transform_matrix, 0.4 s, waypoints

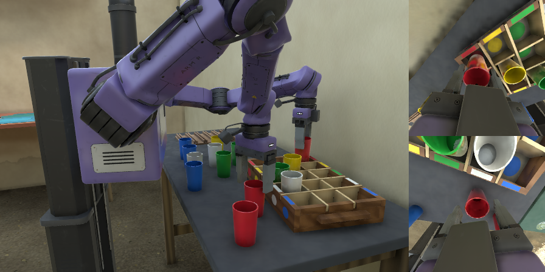R 357 -85 90, 0 0 -100, 57 -82 0, 74. L 584 157 117, 0 0 -100, -64 -77 0, 55. Base. Camera 183 -761 384, 7 97 -24, 100 -8 -3
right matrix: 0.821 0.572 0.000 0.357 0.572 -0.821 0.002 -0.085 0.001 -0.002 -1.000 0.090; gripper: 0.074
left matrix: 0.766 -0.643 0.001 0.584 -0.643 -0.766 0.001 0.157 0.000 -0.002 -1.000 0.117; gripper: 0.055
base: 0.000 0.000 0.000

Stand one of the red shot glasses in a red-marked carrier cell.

right matrix: 0.820 0.572 0.001 0.357 0.572 -0.820 0.004 -0.085 0.004 -0.003 -1.000 0.070
left matrix: 0.766 -0.643 0.002 0.584 -0.643 -0.766 0.001 0.157 0.001 -0.002 -1.000 0.081; gripper: 0.050
